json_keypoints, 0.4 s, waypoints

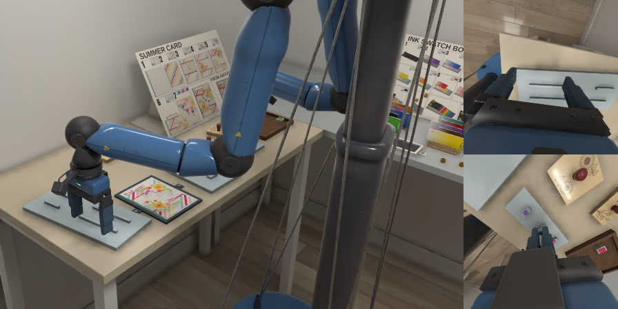R 281 -249 53, -1 0 -100, 74 -68 -1, 9. L 422 341 72, -1 0 -100, 97 -23 -1, 94. Base. Camera -244 1160 810, 32 -82 -48, -92 -39 5
{"right": {"points": [281.6, -249.0, 173.2, 270.0, -239.4, 53.3, 291.1, -258.8, 53.2]}, "left": {"points": [422.4, 340.9, 191.8, 477.1, 327.6, 71.5, 366.5, 354.2, 72.1]}, "base": [0.0, 0.0, 0.000]}

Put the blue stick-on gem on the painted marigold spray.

{"right": {"points": [301.0, -197.3, 203.2, 291.1, -187.0, 83.3, 312.0, -206.1, 83.2]}, "left": {"points": [421.6, 341.0, 191.8, 477.3, 327.7, 72.0, 366.5, 353.4, 71.5]}, "base": [0.0, -0.2, 0.000]}
